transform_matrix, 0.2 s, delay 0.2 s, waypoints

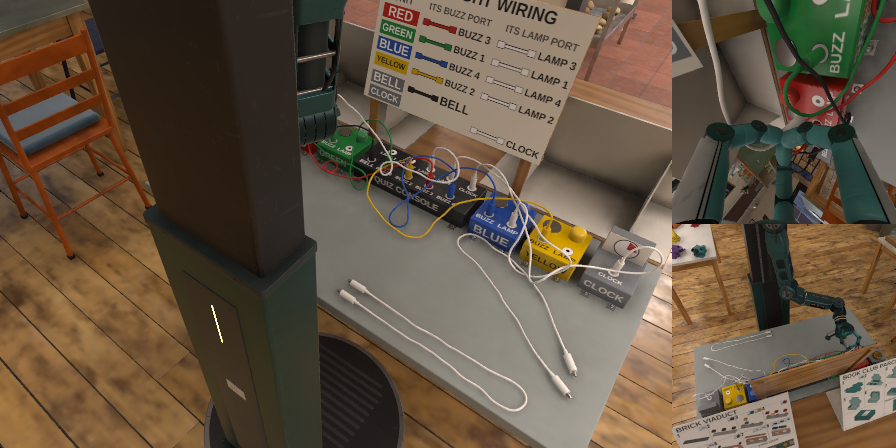R 419 285 125, 63 27 -73, -68 64 -35, 0, tips 0 -10 138, 4 3 135, -9 5 138. Base. Camera -417 -411 781, 57 43 -70, 60 -80 1
matrix: -0.368 -0.684 0.629 0.419 -0.718 0.639 0.275 0.285 -0.590 -0.351 -0.727 0.125; gripper: 0.000; thumb: 0.000 -0.010 0.138; index: 0.004 0.003 0.135; middle: -0.009 0.005 0.138
base: 0.000 0.000 0.000

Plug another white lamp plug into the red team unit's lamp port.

matrix: -0.338 -0.665 0.666 0.419 -0.719 0.639 0.273 0.290 -0.607 -0.386 -0.695 0.100; gripper: 0.002; thumb: 0.000 0.006 0.125; index: -0.010 -0.005 0.122; middle: 0.010 -0.006 0.120
